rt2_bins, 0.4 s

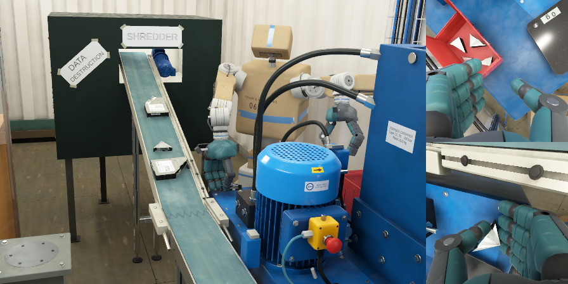R 717 81 44, 13 16 -98, -56 -80 -21, 14, tips 0 -26 180, 43 13 183, 14 13 183, -14 14 183, -43 14 183. L 487 477 199, 32 17 -93, 3 -99 -17, 53, tips 0 41 180, 43 -38 184, 14 -38 184, -14 -38 184, -43 -38 184. Camera 2260 835 742, -85 -44 -29, -47 88 3

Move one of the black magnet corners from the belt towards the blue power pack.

0 128 128 123 128 128 128 255 128 128 128 128 128 128 128 128 128 128 128 128 128 128 128 128 128 128 128 128 128 169 128 128 128 128 128 128 128 128 128 128 128 128 128 128 128
